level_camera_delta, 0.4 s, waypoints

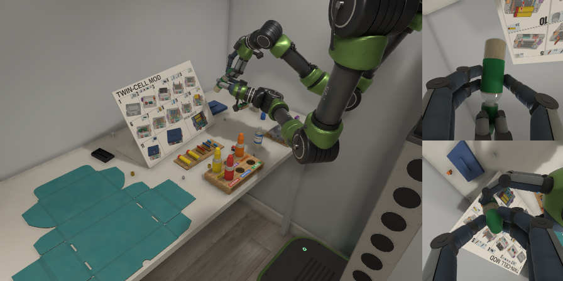R 89 462 1165, -45 88 14, 26 28 -92, 12, tips 0 -15 144, 12 14 146, -12 13 146. L 66 508 1172, -54 3 84, -80 -31 -51, 25, tips 0 21 145, 12 -21 146, -12 -20 146. Base. Camera 1545, 2 57 82, 100 -3 0

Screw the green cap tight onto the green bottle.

R501501502451596521488t500517493i500485494m500484493 L502499502529444486485t500485495i500514495m500512497 B500500500
